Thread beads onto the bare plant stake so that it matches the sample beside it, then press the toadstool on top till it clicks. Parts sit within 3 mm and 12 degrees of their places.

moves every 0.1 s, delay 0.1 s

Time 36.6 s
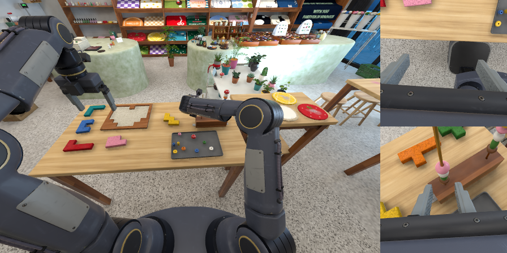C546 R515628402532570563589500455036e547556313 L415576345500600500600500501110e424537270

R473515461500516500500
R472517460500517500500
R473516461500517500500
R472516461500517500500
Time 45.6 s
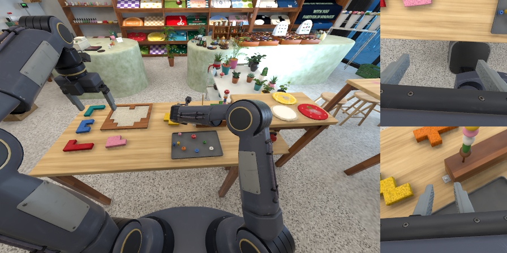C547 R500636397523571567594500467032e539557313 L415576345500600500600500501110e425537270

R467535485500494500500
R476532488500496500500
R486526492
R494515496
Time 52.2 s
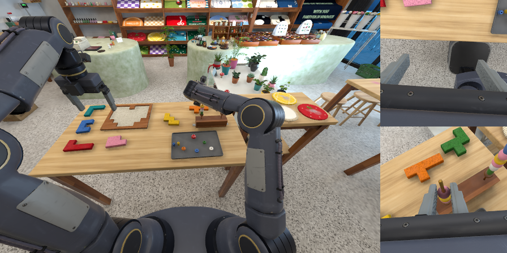C547 R522617414529571564591500458021e549557314 L415576345500600500600500501110e424537270

hold
hold
hold
hold
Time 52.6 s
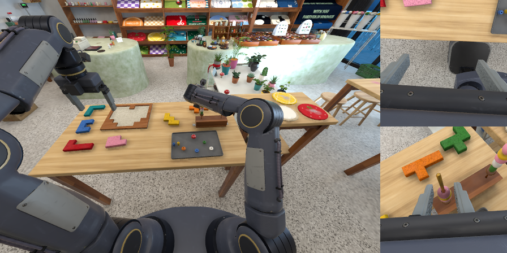C547 R522619414529571564591500458032e549558315 L415575345500600500600500501110e424537270

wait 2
R495499486
R488500472500501500495
R480504465500504500500
R475511464500508500500
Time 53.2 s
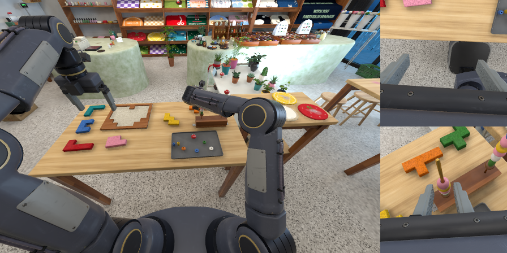C547 R519620409530571564591500458032e549555312 L415575345500600500600500501110e424537270

R472517466500513500500
R471520469500516500500
R469523470499517500500
R469523470499518500500
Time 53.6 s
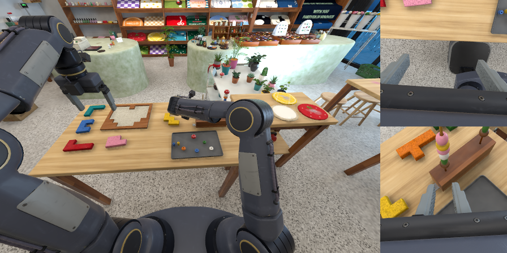C547 R508626395540571559582501443027e538556311 L415575345500600500600500501110e424537270

R469523469500518500500
R469523469500517499500
R470523470500516499500
R470525470500515500500
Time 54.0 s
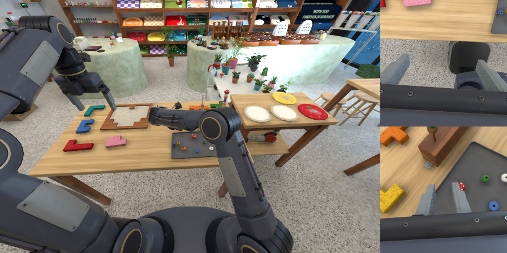C547 R494636382554571546565500424027e521564312 L415576345500600500600500501110e425537270

R472526472500515501500
R475528475500515500500
R482527481500510500500
R489523488500504500500
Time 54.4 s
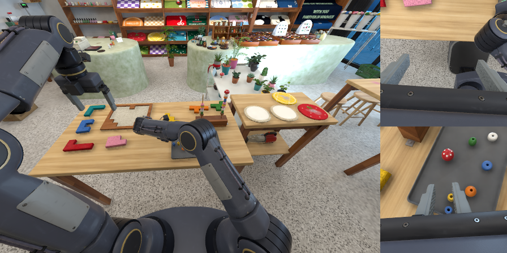C546 R481648371563571533546500411027e505577312 L415575345500600500600500501110e425537270

R495512494e496511503
R499505497
hold
hold
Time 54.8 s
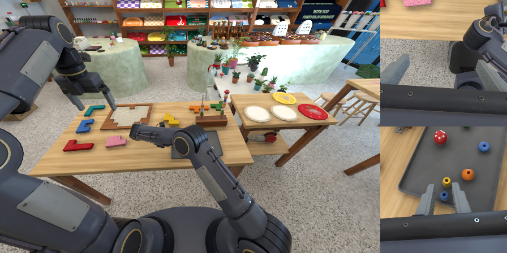C547 R478654367564570530543500410027e502582312 L415575345500600500600500501110e425537270

R501507499
R500516499
R501519500
R501515500
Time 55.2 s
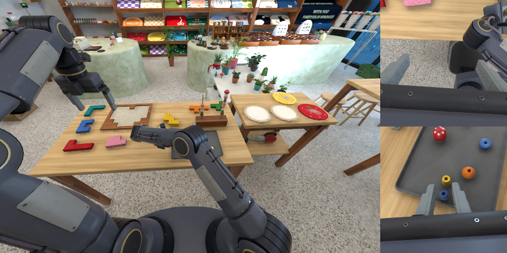C546 R478658367564570530543500410027e502584313 L415575345500600500600500501110e425537270

R501508499
hold
R501499499
R501500499500500501484
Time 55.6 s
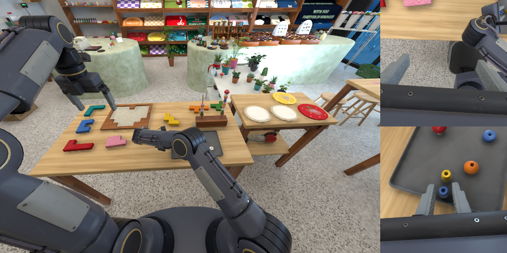C547 R478662368564570530543500410027e501586314 L415575345500600500600500501110e425537270

hold
hold
hold
hold
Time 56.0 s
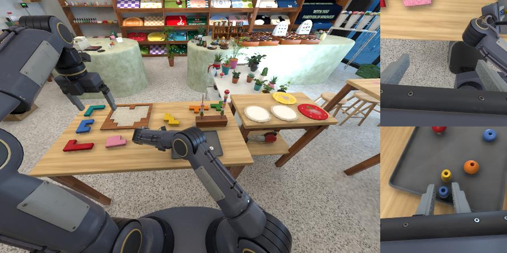C547 R478663368564571530543500410019e501586314 L415575345500600500600500501110e425537270

R501499499500500500493
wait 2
R501484499
R502468501
R507457506500497500500
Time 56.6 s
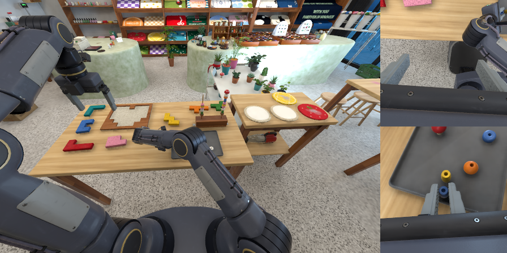C547 R478662367564571530543500410015e502585313 L415576345500600500600500501110e425537270

R514456511500494500500
R521458518500490500500
R526463523500488500500
R528464526500487500500
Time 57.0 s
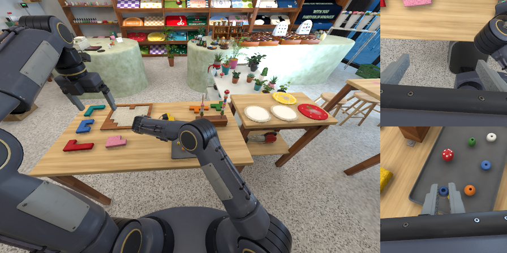C546 R483642373561571536551500414015e509572312 L415575345500600500600500501110e425537270

R529464526501486500500
R529465525501486500500
R528465525500487500500
R528464526500486500500
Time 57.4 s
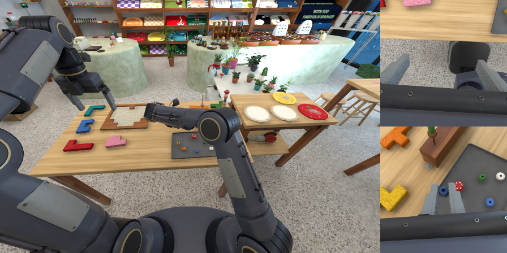C547 R494629382554571546565500424015e523561310 L415576345500600500600500501110e425537270

R527465525500486500500
R528465525501486500500e534487498
R527465525501487500500
R527466525500488500500
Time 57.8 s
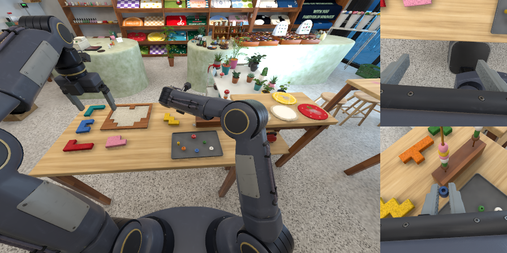C547 R507613395542571557581500441015e538554309 L415576345500600500600500501110e425537270

R527466525500489500500
R522472522501491500500
R515480517501493500500
R508490509
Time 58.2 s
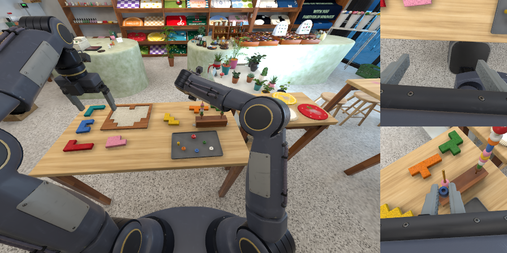C547 R517599406532571563589500455015e548552308 L415576345500600500600500501110e424537270

hold
hold
R500499499
hold
R501500500
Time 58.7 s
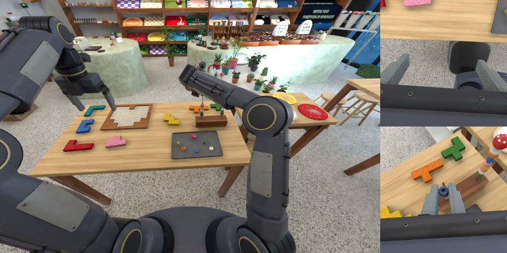C547 R519597409530570564591500458015e549552308 L415576345500600500600500501110e424537270

R503500505500499501500
R505500510
R506501511
R506502509
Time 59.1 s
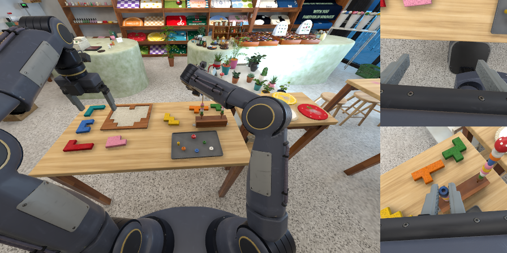C547 R520597411529571564591500458015e549553310 L415576345500600500600500501110e424537270

R504502505
R502502502
R501503500
R501504499
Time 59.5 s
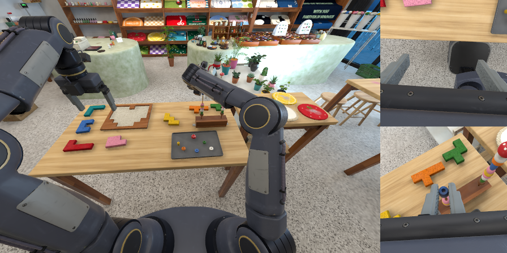C547 R521598414529571564591500458015e549555311 L415576345500600500600500501110e424537270

R501503499
hold
hold
hold
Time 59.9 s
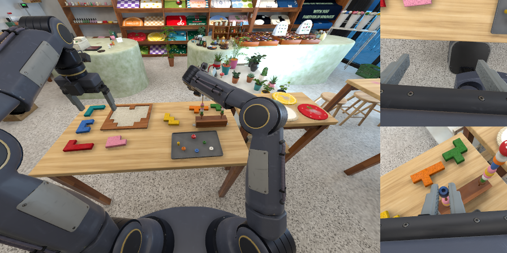C547 R521600414529571564591500458015e549555312 L415576345500600500600500501110e424537270

R501509498
R501519499
R501526499
R501527499
